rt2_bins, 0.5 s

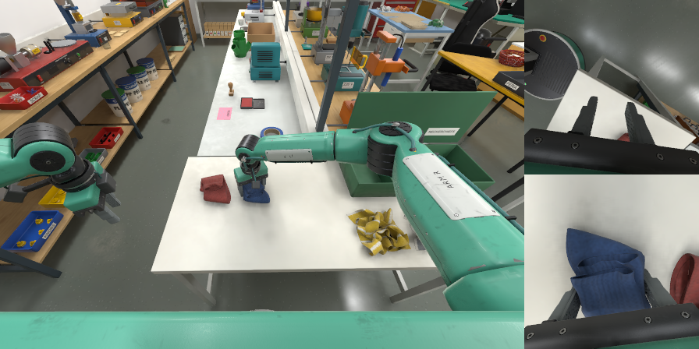R 600 39 14, 1 -1 -100, -38 92 -1, 78. L 397 374 196, 1 0 -100, 93 38 1, 40. Base. Head 0 49. Camera 133 2 636, 66 0 -75, 0 -100 0

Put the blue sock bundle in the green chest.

0 128 128 128 129 128 128 88 128 128 128 128 128 128 161 128 128 128 128 128
